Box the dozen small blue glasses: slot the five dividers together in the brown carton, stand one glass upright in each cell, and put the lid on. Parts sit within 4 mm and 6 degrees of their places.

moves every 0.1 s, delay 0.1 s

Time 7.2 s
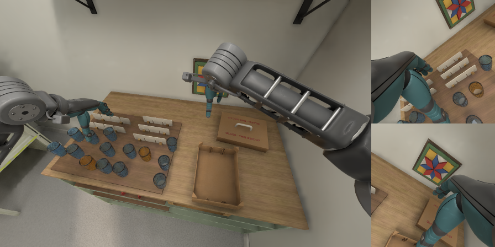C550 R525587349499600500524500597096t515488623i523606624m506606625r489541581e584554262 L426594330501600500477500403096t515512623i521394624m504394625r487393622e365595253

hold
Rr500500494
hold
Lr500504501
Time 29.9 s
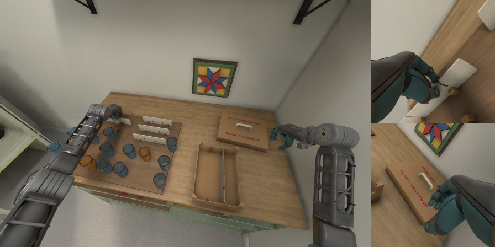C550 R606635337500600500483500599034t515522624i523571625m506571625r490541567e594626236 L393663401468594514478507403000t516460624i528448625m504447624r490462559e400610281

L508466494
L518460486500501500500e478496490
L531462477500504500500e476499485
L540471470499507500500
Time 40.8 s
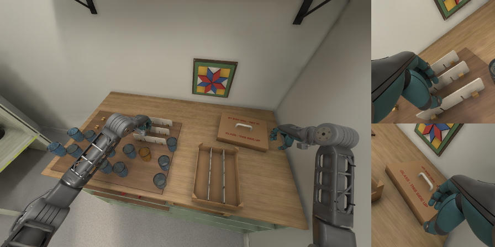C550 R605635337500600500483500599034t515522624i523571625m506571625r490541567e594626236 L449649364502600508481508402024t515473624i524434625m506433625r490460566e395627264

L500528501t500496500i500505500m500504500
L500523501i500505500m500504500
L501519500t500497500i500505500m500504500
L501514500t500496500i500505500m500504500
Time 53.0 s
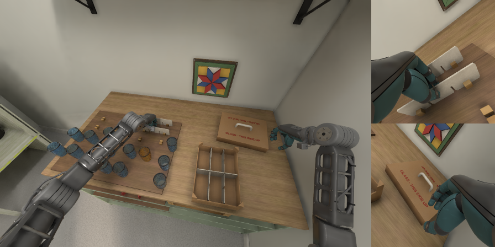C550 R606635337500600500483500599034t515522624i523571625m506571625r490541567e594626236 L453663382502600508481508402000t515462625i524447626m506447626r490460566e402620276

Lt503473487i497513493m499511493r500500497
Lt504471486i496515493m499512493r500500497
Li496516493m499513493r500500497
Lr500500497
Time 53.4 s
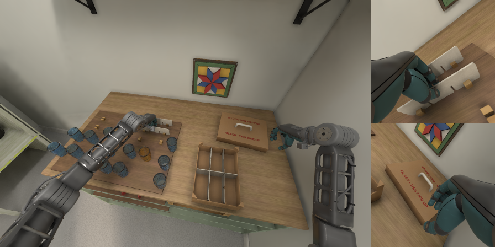C550 R606635337500600500483500599034t515522624i523571625m506571625r490541567e594626236 L453663382502600508481508402000t515459624i522447625m507447625r490460563e402620276

Lr500503496
Lt501471486
Li492512495
hold
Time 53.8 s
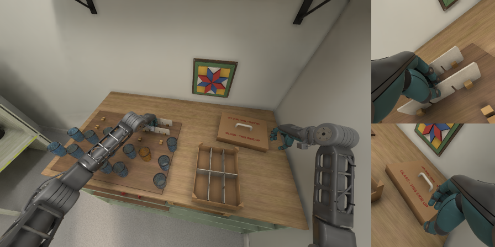C550 R606635337500600500483500599034t515522624i523571625m506571625r490541567e594626236 L453663382501600508482508402000t517460624i528449625m509448624r490462559e402620276

Lt502471485
Lt503472486
hold
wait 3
L500491500
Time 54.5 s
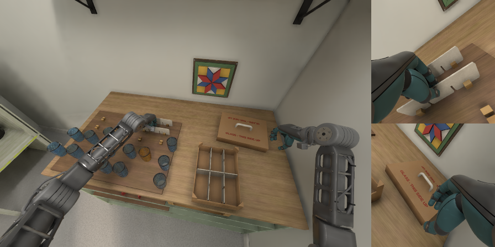C550 R606635337500600500483500599034t515522624i523571625m506571625r490541567e594626236 L453663382502600508481508402000t516459624i523447626m509448625r490463558e402620276

L501480499
L507464497
L515456492
L528457484
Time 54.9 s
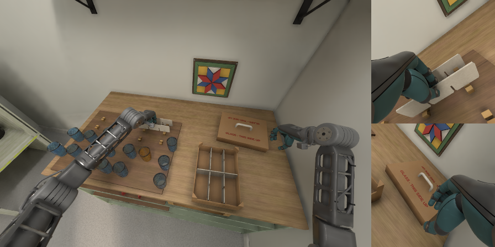C550 R605635337500600500483500599034t515522624i523571625m506571625r490541567e594626236 L456651380502600508481508402000t516459624i523447626m509448625r490463558e401617277

L538466478
L547476473e513500508
L550482472
L550489471
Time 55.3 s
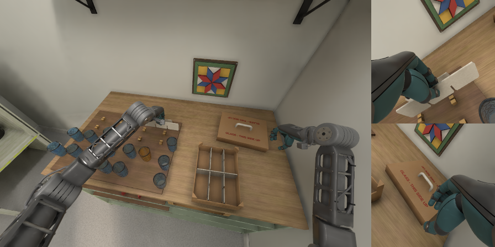C550 R606635337500600500483500599034t515522624i523571625m506571625r490541567e594626236 L470641372502600508481508402000t516459624i523447626m509448625r490463558e404617279

L551492470500499500500
L552496470
L552497471
L552499471
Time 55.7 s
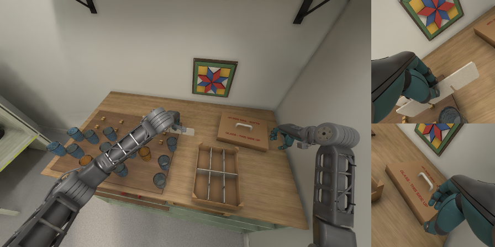C550 R606634337500600500483500599034t515522624i523571625m506571625r490541567e594626236 L491638360501600508482508402000t516459624i522447626m509447625r490463558e413619281

L551499470e533503504
L551499470e534502503
L551499471500499500500e537501502
L552501471e540502500
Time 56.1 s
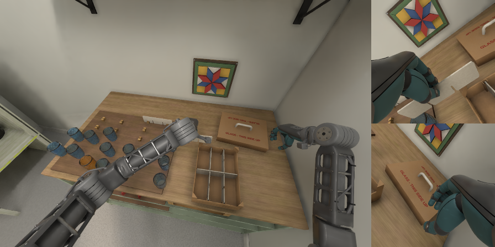C550 R605635337500600500483500599034t515522624i523571625m506571625r490541567e594626236 L512637349501600508482508402000t516459624i522447626m509447625r490463558e427621283

L552500470e541501499
L552502471500500499500e541500497
L549505472e539500495
L537513479
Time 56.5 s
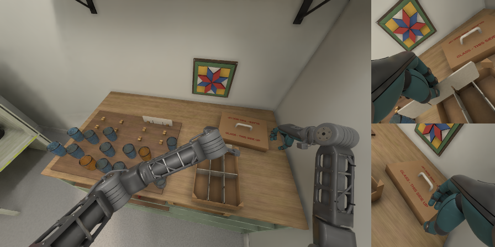C550 R606635337500600500483500599034t515522624i523571625m506571625r490541567e594626236 L535638336501600508483508402000t516459624i522447626m509447625r490463558e447621282

L523518486
L509514494
L503506498
hold
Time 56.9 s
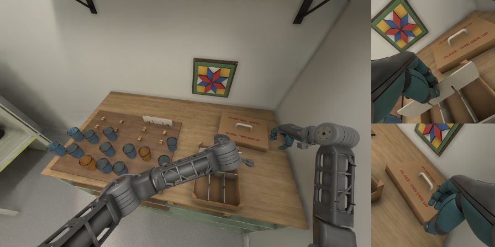C550 R605635337500600500483500599034t515522624i523571625m506571625r490541567e594626236 L541643332501600508483508402000t516459624i522447626m509447625r490463558e452623280

hold
hold
L499507500501502500500
L500514500502503499500
L499518499502503500500
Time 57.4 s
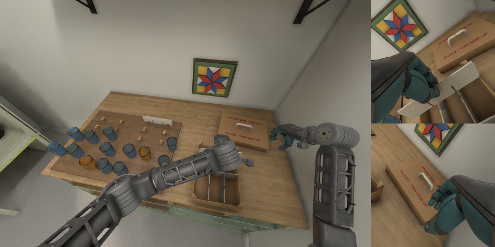C550 R606634337500600500483500599034t515522624i523571625m506571625r490541567e594626236 L541645332502600509482509402000t516459624i522447626m509447625r490463558e450624279

L500515499
L500514500
L500513501
L500513500
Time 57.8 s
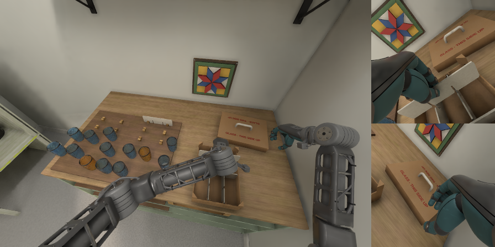C550 R606634337500600500483500599034t515522624i523571625m506571625r490541567e594626236 L541651332502599510480510403000t516459624i522447626m509447625r490463558e449626278

L500514500
L500516500
L500517500
L500517500
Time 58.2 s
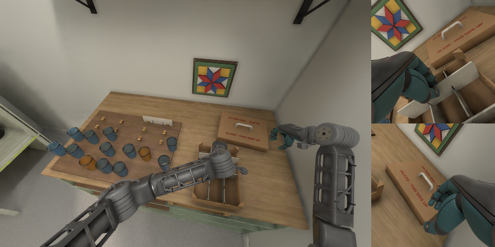C550 R606635337500600500483500599034t515522624i523571625m506571625r490541567e594626236 L541657332502599510480510403000t516459624i522447626m509447625r490463558e449628276

L500516500
L500515500e498501499
L500513499
L500507500
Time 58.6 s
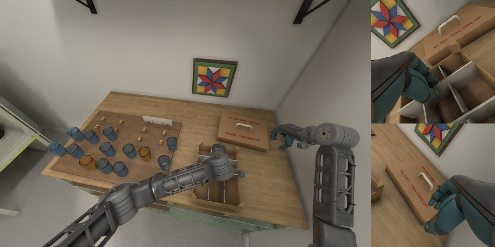C550 R606635337500600500483500599034t515522624i523571625m506571625r490541567e594626236 L541663332502599510480510403000t516459624i522447626m509447625r490463558e448629275

L500503500
hold
hold
L500501500t502481492i498509496m498508495
L500502500t500496498i500502499m499502499
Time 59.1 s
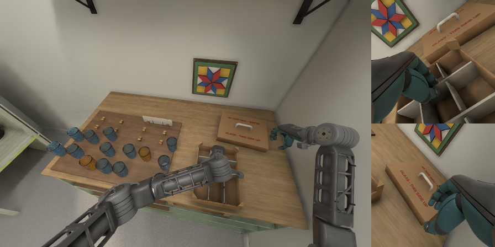C550 R606635337500600500483500599034t515522624i523571625m506571625r490541567e594626236 L541665332502599510480511403000t516459624i522447626m509447625r490463558e448629275

Lt500502500i500499500m500499500
Lt500504500i500497500m500497500
Lt500506500i500491500m501493500r500500501
L500499500t499516500i501484499m501484499r500499504
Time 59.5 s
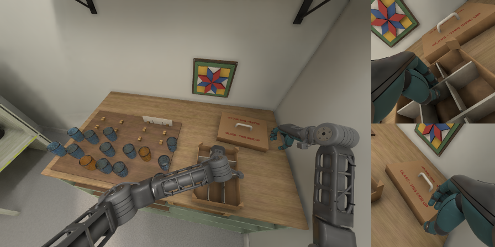C550 R606635337500600500483500599034t515522624i523571625m506571625r490541567e594626236 L541666332502599510480510403003t516462624i522444626m509445625r490463558e448629275

L500490500t499512501i501487500m499488500r500499504
L498479502i501493500r500498504
L489468509t500501500m499499501r500498504
L477462518m498500501
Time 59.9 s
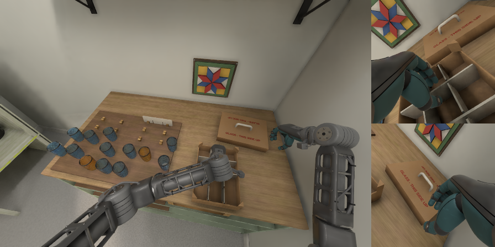C550 R606635337500600500483500599034t515522624i523571625m506571625r490541567e594626236 L541660332502599510480511403029t515475625i524431626m508431625r490461563e447627277

L466466527i500501500r500499502
L459474533e471489513
L456483535499500500500e468489511
L455487537e468490509
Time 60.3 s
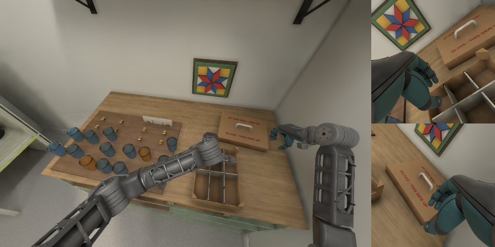C550 R606635337500600500483500599034t515522624i523571625m506571625r490541567e594626236 L529649341502599510480510403028t515474624i524432626m507431626r490460566e440625280

L454493537e470491506
L454495537
L453497537
L453498537499499501500
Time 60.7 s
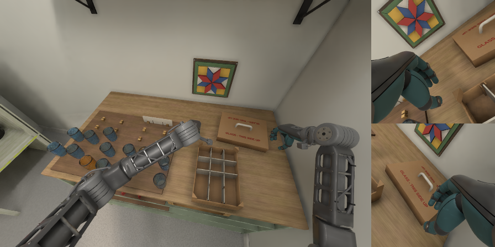C550 R606635337500600500483500599034t515522624i523571625m506571625r490541567e594626236 L508645358502600510480510403028t515474624i524432626m507431626r490460566e425620283

L453500537
L454500538
L454500538
L454499537500500500500
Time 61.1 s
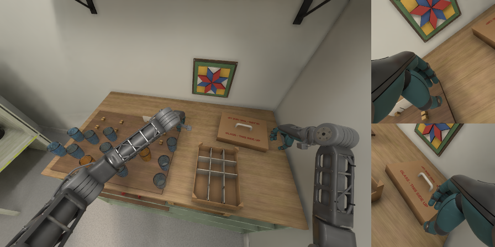C550 R606635337500600500483500599034t515522624i523571625m506571625r490541567e594626236 L489644373502600509481509402028t515474624i524432626m507431626r490460566e417616284

L454500537e486486505
L453501537
L453500538500500500500
L455501536
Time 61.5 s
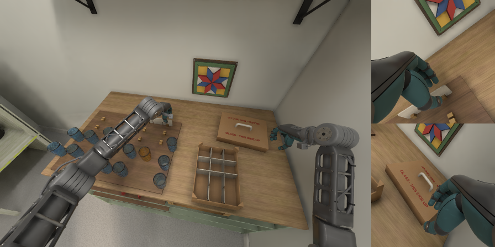C550 R606635337500600500483500599034t515522624i523571625m506571625r490541567e594626236 L473644386502600508480508402028t515474624i524432626m507431626r490460566e413612286

L463503530
L473506522
L486506511
L495503504500500501500
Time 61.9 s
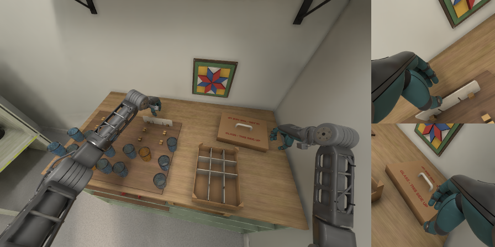C550 R605635337500600500483500599034t515522624i523571625m506571625r490541567e594626236 L457646398502600508480508402028t515474624i524432626m507431626r490460566e414607289

hold
hold
L501512500500499500500t500496501i500506500m500506500
L501525500
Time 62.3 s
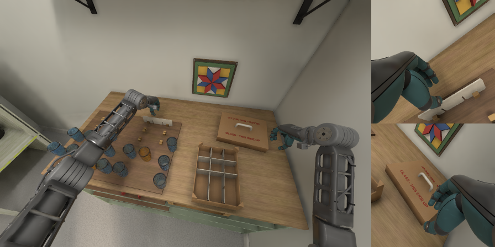C550 R606635337500600500483500599034t515522624i523571625m506571625r490541567e594626236 L456646399501600508480508402027t515474624i524432626m507432626r490460566e414608289

L501532499t500495500i500506500m500506500
L500528499t500494500i500506500m500506500
L499523500t500494500i500506500m500506500
L500519500t500495500i500506500m500506500
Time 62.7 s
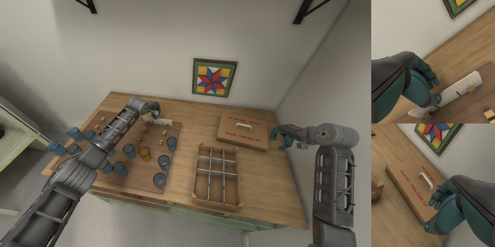C550 R606635337500600500483500599034t515522624i523571625m506571625r490541567e594626236 L456657399501600508481508402015t515469625i524439626m507439626r490460566e416610288

L501513500t500494500i500506500m500506500
L500509500t500494500i500506500m500506500
Lt500494499m500505499
L500502500t500494498i499504498m499503498
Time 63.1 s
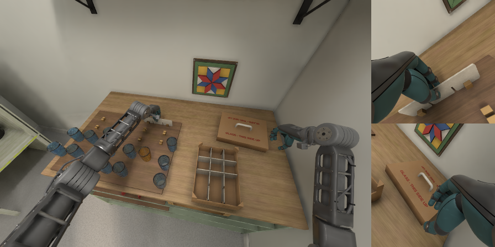C550 R606635337500600500483500599034t515522624i523571625m506571625r490541567e594626236 L456663399501600508481508402001t515462625i524447626m507447626r490460566e418612287

Lt501483493i497509496m499508495r500500498
L500501500t503472487i496514494m498513493r500500497
Lt504469485i496516493m499514492
Lr500500497
